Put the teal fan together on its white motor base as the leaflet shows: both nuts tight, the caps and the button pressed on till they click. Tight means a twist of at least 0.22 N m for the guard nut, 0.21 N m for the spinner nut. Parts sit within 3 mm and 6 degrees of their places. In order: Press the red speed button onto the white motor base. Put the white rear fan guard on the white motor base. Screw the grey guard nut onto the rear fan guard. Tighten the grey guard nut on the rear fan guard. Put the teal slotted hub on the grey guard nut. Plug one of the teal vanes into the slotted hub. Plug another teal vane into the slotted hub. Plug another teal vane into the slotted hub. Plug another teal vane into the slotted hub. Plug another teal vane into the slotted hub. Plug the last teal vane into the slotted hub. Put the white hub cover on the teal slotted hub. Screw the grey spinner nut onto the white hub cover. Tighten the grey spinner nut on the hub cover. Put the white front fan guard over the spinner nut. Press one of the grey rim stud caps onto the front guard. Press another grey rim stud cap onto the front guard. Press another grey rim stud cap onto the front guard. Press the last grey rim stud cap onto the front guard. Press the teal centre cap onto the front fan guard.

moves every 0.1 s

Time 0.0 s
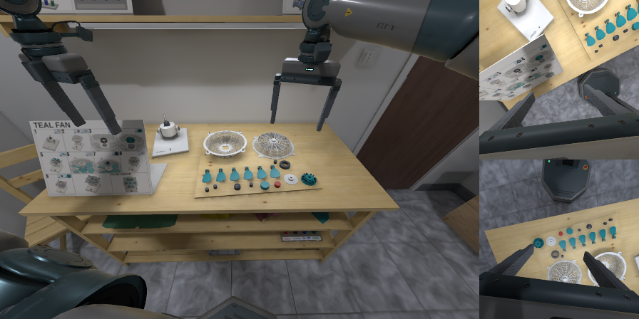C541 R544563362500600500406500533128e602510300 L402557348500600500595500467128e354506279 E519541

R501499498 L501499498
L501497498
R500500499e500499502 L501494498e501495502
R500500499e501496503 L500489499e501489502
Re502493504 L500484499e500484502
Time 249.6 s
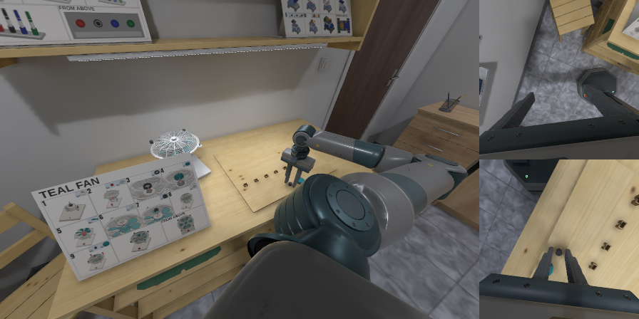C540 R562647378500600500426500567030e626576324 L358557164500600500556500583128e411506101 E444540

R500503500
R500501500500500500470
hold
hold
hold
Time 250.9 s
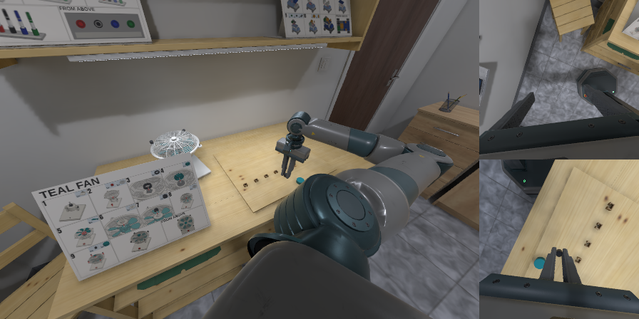C540 R553634382500600500428500570015e623573331 L358557165500600500556500583128e411506101 E444540

R438473519500510500500e461483562
R433476521500511500500e456482563
R431478521500512501500
R431478521500512501500
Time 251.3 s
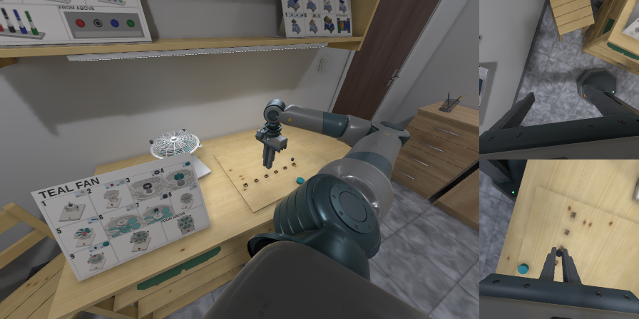C540 R530626388501600500438501578015e609567352 L358557164500600500556500583128e412506100 E444540

R431478520500512501500
R431478520501512501500
R431478520501513501500
R431478520501513501500
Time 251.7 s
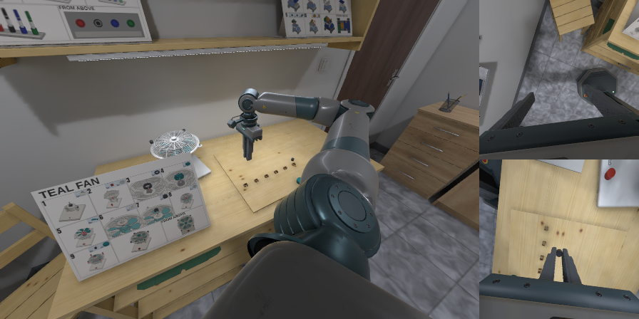C540 R510620395501600500448501586015e591557369 L358557164500600500556500583128e412506100 E444540

R431478520500512501500
R431478521501512500500e435471530
R431478520501512500500e433472526
R431477521501512501500e432470521
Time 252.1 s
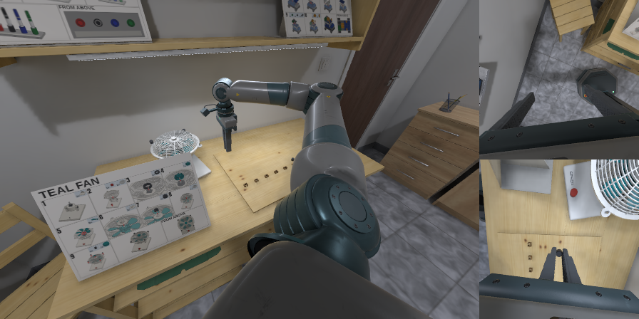C540 R487612402501600499461501592015e569547380 L358557164500600500556500583128e412506100 E444540

R432478520501512501500e431475517
R434479520501512501500e431478513
R439482518501512501500e435482509
R447487515501511501500
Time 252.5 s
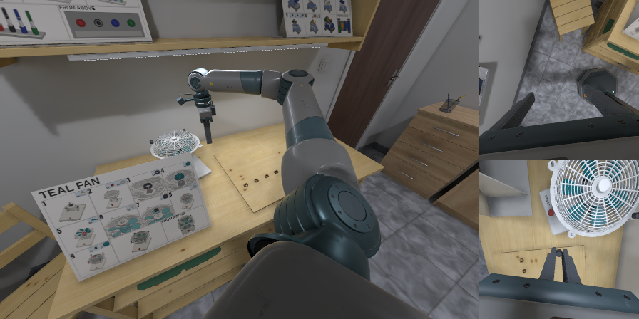C540 R462605409501600499476501597015e546539385 L359557164500600500556500583128e412506100 E444540

R457493513501509501500
R470501509
R482507506
R492509503
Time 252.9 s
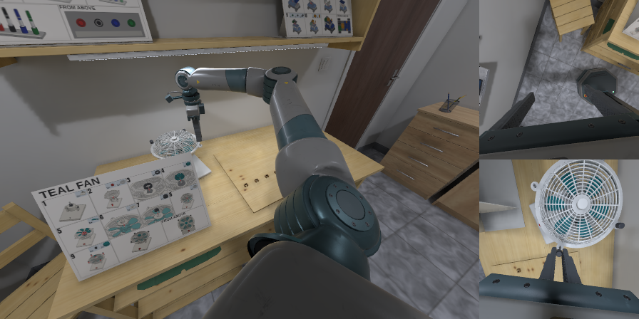C540 R453605412500600500482500598015e534537386 L359557164500600500556500583128e413506100 E444540

R498507501
R500505500
hold
R501501499
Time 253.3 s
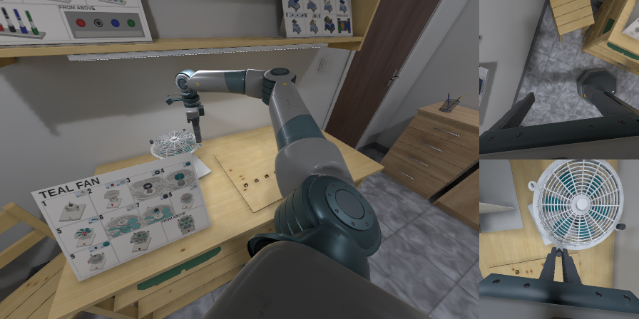C540 R452608413500600500482500598015e533538386 L359557164500600500556500583128e412506100 E444540

hold
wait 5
R502499499
hold
hold
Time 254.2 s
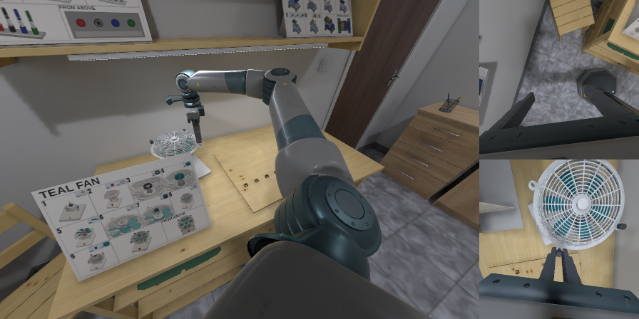C540 R452608412500600500482500598015e533538386 L359557164500600500556500583128e412506100 E444540

hold
R500500500
R500502500
R500505500
R500507500
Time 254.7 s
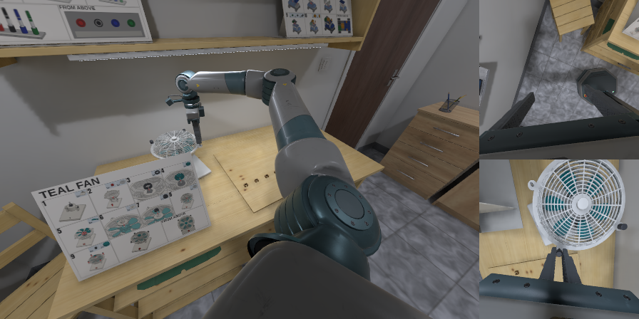C540 R452609413500600500482500598015e533539386 L359557164500600500556500583128e412506100 E444540

R501509500
R501509500
R501510499
R501509499
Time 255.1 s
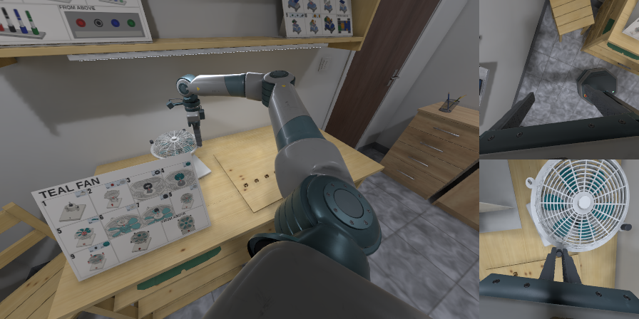C540 R452612413500600500482500598015e533540386 L359557164500600500556500583128e412506100 E444540

R501509499
R501506500
R501506500
R501507500
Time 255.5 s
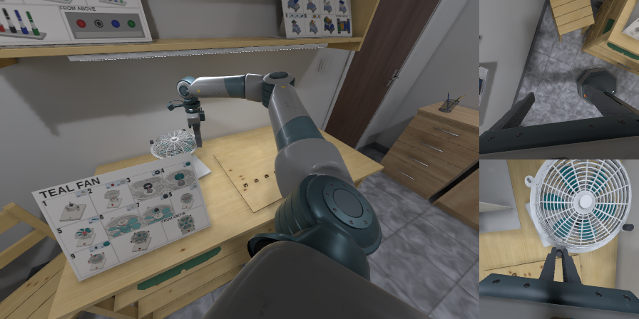C540 R451613413500600500482500598015e533541387 L359557164500600500556500583128e412506100 E444540

hold
hold
R501502500
R501499500
R501497500
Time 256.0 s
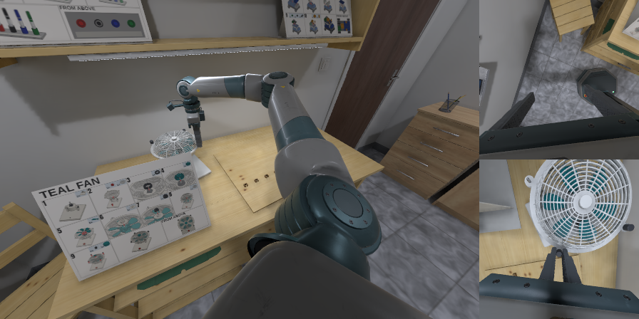C540 R451613413500600500482500598015e532541387 L359557164500600500556500583128e412506100 E444540

R501496500
hold
hold
R501496500501500500510
R501496500501500500508
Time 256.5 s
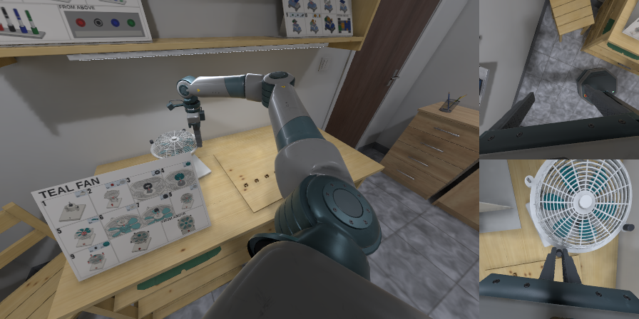C540 R452613412500600500482500598015e533541386 L359557164500600500556500583128e413506100 E444540

R501497499
hold
R501499499
R501493500
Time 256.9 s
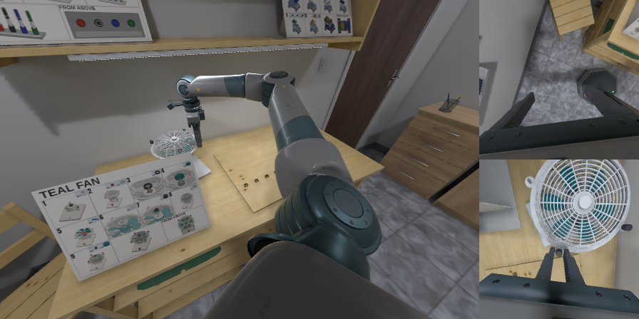C540 R452613413500600500482500598023e533540386 L359557164500600500556500583128e412506100 E444540

R502486500
R506475500
R514469500500501500507e509487498
R531474502500503500500
